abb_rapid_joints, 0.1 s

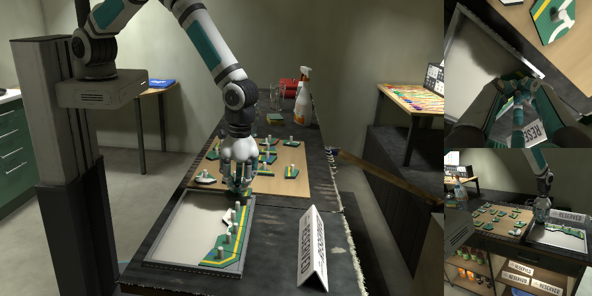R joints 30 49 91 0 41 -11, 564 -289 66, -1 0 -100, 95 -31 -1, 7, tips 0 -11 147, 11 -4 147, 7 9 147, -7 10 147, -12 -4 147. Torso joints 911. Base. Camera 614 -1094 505, -11 92 -38, 99 12 0
MoveAbsJ [29.8,48.6,91.3,0.0,40.6,-11.5], vmax, fine, tool0;
g_MoveTo 7.1;
Set_thumb [0.0,-10.9,147.0];
Set_index [10.7,-3.5,146.6];
Set_middle [6.8,9.5,147.2];
Set_ring [-7.1,9.8,147.0];
Set_little [-11.6,-3.7,146.6];
Set_torso [910.7];
Set_base [0.0,0.0,0.0];

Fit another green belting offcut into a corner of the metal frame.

MoveAbsJ [29.9,49.4,91.4,-0.1,39.2,-11.5], vmax, fine, tool0;
g_MoveTo 0.0;
Set_thumb [0.0,0.2,140.9];
Set_index [0.6,0.3,140.5];
Set_middle [-1.5,-2.7,138.4];
Set_ring [1.4,-2.3,139.0];
Set_little [-1.5,0.2,140.6];
